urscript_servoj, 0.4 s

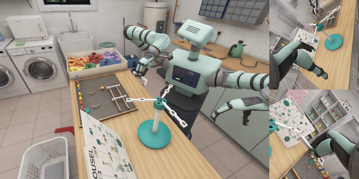R joints 135 63 -84 117 111 -109 124, 491 -104 315, 29 -8 -95, 95 -12 30, 2, tips 14 29 104, 18 45 105, 5 43 105. L joints -55 134 91 74 164 -97 -9, 503 294 308, 1 1 -100, -47 88 0, 81, tips 13 10 103, 18 -89 104, 3 -90 105. Torso joints 200. Base. Camera 935 231 647, -61 -51 -60, -66 75 2
servoj([2.3630, 1.1069, -1.4631, 2.0482, 1.9400, -1.9076, 2.1573]) # right
rq_move(247) # right
set_thumb([0.014, 0.029, 0.104]) # right
set_index([0.018, 0.045, 0.105]) # right
set_middle([0.005, 0.043, 0.105]) # right
servoj([-0.9652, 2.3323, 1.5877, 1.2954, 2.8625, -1.6877, -0.1575]) # left
rq_move(0) # left
set_thumb([0.013, 0.010, 0.103]) # left
set_index([0.018, -0.089, 0.104]) # left
set_middle([0.003, -0.090, 0.105]) # left
set_torso([0.200])
set_base([0.000, 0.000, 0.0000])

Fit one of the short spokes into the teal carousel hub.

servoj([2.5156, 0.7443, -1.6400, 1.8535, 2.0682, -2.0240, 2.5559]) # right
rq_move(255) # right
set_thumb([0.015, 0.047, 0.097]) # right
set_index([0.017, 0.035, 0.100]) # right
set_middle([0.004, 0.036, 0.100]) # right
servoj([-0.9631, 2.3348, 1.5879, 1.2972, 2.8608, -1.6861, -0.1539]) # left
set_base([0.000, 0.000, -0.0002])
